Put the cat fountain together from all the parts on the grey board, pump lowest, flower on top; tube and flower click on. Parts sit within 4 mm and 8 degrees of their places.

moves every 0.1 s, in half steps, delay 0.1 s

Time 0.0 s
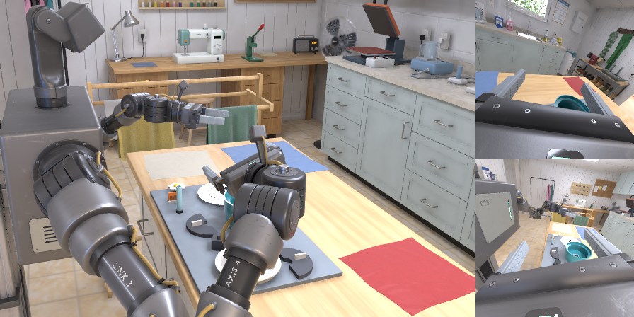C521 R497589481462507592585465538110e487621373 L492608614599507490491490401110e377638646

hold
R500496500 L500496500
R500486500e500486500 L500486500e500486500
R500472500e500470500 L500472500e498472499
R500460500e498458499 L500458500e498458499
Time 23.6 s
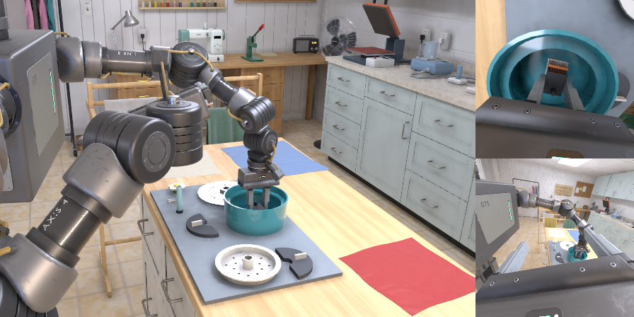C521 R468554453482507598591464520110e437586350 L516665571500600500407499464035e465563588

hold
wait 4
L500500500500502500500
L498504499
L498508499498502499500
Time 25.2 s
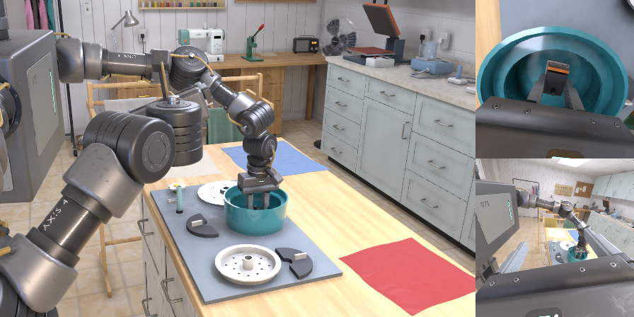C521 R468554453482507598591465520110e437586350 L516669571500600499406499466035e465566587

hold
L500500500
hold
hold
hold
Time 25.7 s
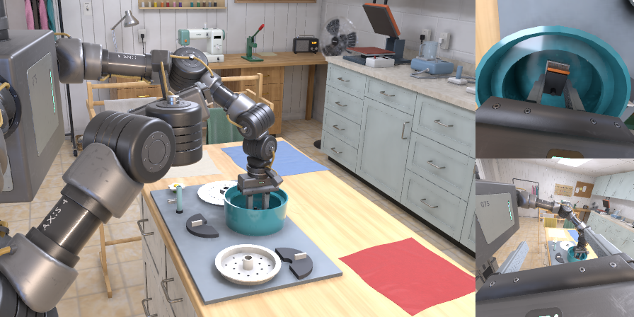C521 R468554453482507598591465520110e437586350 L516670571500600499406500466035e465567587

hold
hold
L500500500500500500512
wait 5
L498484499
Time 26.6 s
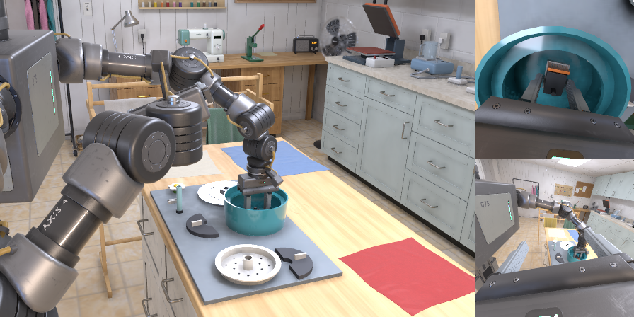C521 R468554453482507598591465520110e437586350 L516670571500600499406500466047e465567587

L498464499
L499434502
L494414504498498499503
L480410506495494497500
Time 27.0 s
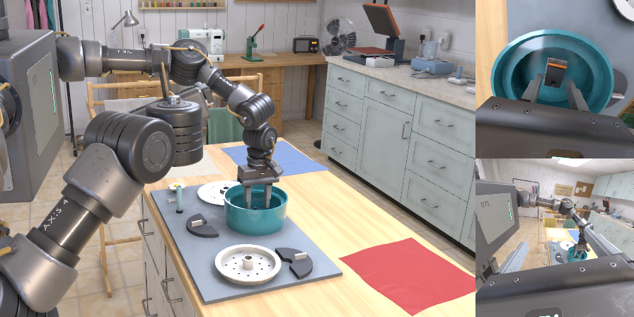C521 R468554453482507598591465520110e437586350 L515660571500600499406500465047e465562589

L459422511489488495500
L438448519481482493500
L423474523476478491500
L415494526475476488500
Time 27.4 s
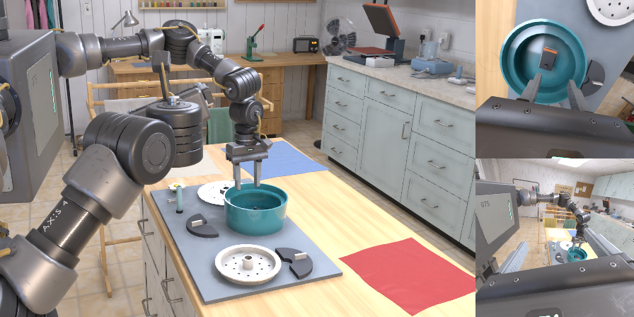C521 R468554453482507598591465520110e437586350 L506647574505599490410500457050e457550606

L415502526476474486500
L415506524476474486500
L415506524476474484500
L415506526477476482500
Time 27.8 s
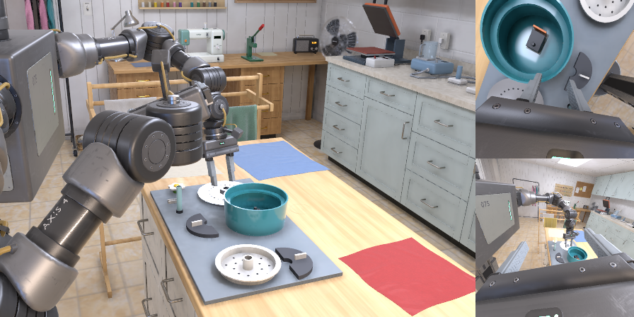C521 R468554453482507598591465520110e437586350 L489647579518595476419501441050e437554630

L415506526477476483500e371528576
L416506528478476481500e362526565
L416506528478474481500e357524553
L418506527481474480500
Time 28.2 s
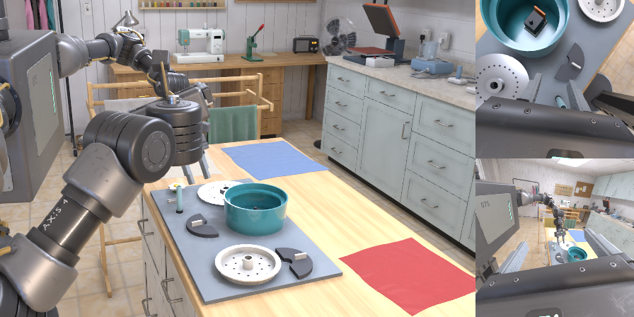C521 R468554453482507598591465520110e437587350 L471648584536587467431501427050e410560646

L421506526482476478500
L428504525485480480500
L438502523488482483500
L455502516491486487500
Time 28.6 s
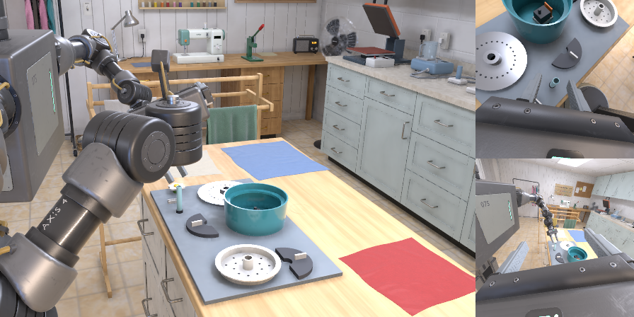C521 R468554453482507598591464520110e437586350 L457649589552578464443500418050e382564653

L471502510494490490500
L486500507
hold
hold
